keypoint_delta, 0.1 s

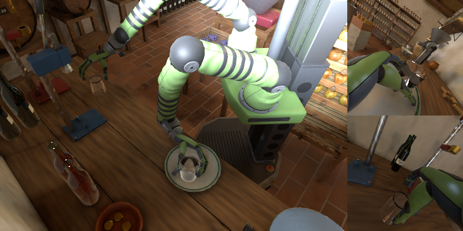R -404 716 922, -32 93 -17, -83 -36 -43, 95, tips 15 -13 146, 23 97 144, 6 97 144. L 41 775 420, -9 35 -93, -98 14 15, 75, tips 15 6 145, 24 -86 145, 5 -83 145. Camera 810, -1 74 68, 100 1 0

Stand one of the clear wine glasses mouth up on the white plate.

R501527499493497497507503504t500505498i500496500m500495500 L503497505476504504524497497t500515498i499486499m501483499
